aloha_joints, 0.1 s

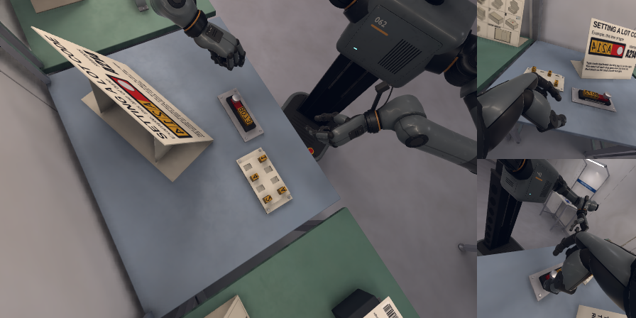R joints 94 89 -107 71 -25 101 70, 484 -365 153, -12 15 -98, -26 95 17, 36, tips 17 10 124, 27 82 125, 6 43 75, -13 40 66. L joints 62 65 -50 122 -109 51 -88, 467 -44 121, -11 -72 -68, -99 1 15, 17, tips 16 -23 123, 26 -70 125, 6 -44 75, -13 -40 66. Torso joints 553. Base. Camera 879 -117 715, -29 -8 -95, -58 80 11
[1.075, 1.133, -0.877, 2.131, -1.911, 0.892, -1.529, 0.17, 0.016, -0.023, 0.123, 0.026, -0.070, 0.125, 0.006, -0.044, 0.075, -0.013, -0.040, 0.066, 1.638, 1.559, -1.861, 1.232, -0.433, 1.765, 1.226, 0.37, 0.017, 0.010, 0.124, 0.027, 0.082, 0.125, 0.006, 0.043, 0.075, -0.013, 0.040, 0.066, 0.553, 0.000, 0.000, 0.000]

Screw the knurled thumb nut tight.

[1.075, 1.134, -0.877, 2.131, -1.911, 0.893, -1.528, 0.18, 0.016, -0.023, 0.123, 0.025, -0.070, 0.125, 0.006, -0.044, 0.074, -0.013, -0.040, 0.066, 1.625, 1.615, -1.864, 1.220, -0.378, 1.773, 1.312, 0.38, 0.017, 0.010, 0.124, 0.027, 0.083, 0.125, 0.006, 0.043, 0.075, -0.014, 0.041, 0.066, 0.553, 0.000, 0.000, 0.000]
